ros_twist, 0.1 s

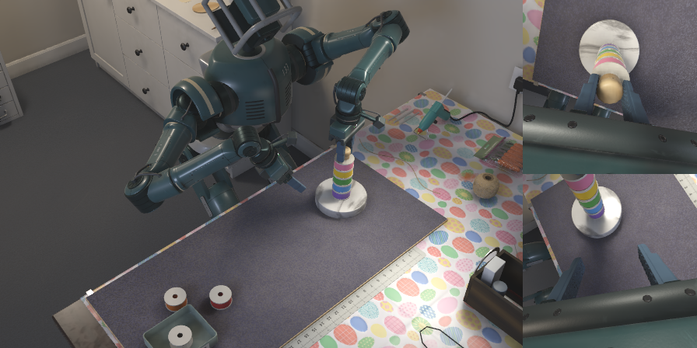R 400 -154 198, 17 57 -80, 96 -28 0, 76. L 418 19 195, 0 -1 -100, 24 -97 1, 32. Base. Camera 1290 -956 1306, -58 45 -67, 64 77 -3

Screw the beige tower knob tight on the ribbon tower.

right_twist: {linear: {x: 0.000, y: 0.000, z: 0.000}, angular: {x: 0.00, y: 0.00, z: 0.00}}
right_gripper: {position: 0.076}
left_twist: {linear: {x: -0.001, y: 0.000, z: 0.000}, angular: {x: -0.01, y: -0.08, z: -1.88}}
left_gripper: {position: 0.021}
cmd_vel: {linear: {x: 0.000, y: 0.000}, angular: {z: 0.00}}
